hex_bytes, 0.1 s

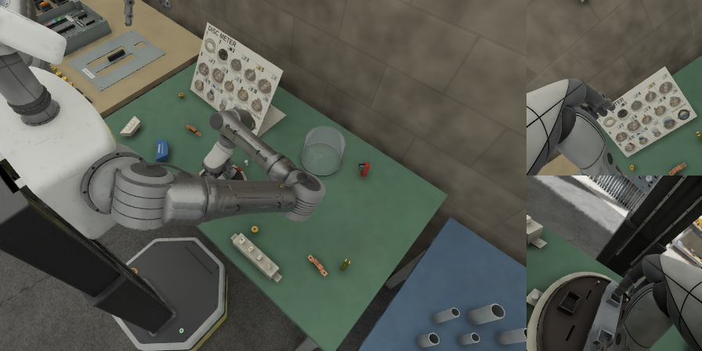R -148 972 602, -2 100 -2, -73 -3 -69, 47, tips 12 7 134, 16 93 135, 7 49 68, -11 46 60. L -314 513 856, 0 100 0, -68 0 -73, 104, tips 9 10 133, 25 -112 135, 6 -113 135, -11 -113 131. Base. Camera 1044, 0 84 54, 100 -1 0

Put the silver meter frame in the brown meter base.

8017FD81B800800800B09800800800800800800800800800800800800800800800800800800000800800800800800800800800800800800800800800800
